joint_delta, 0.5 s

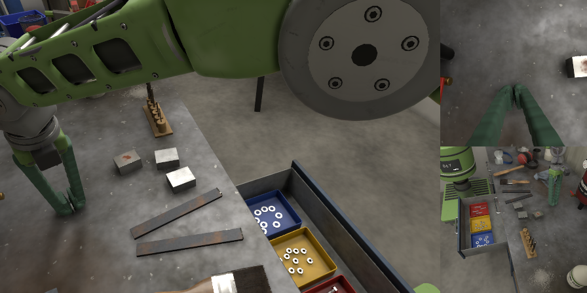R joints -51 80 32 -10 58 40, 644 631 924, 23 6 -97, 26 -97 0, 2. Torso joints 117. Camera 172 505 1413, 69 -31 -66, -40 -92 1

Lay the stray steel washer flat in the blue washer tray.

R537327770493403487498
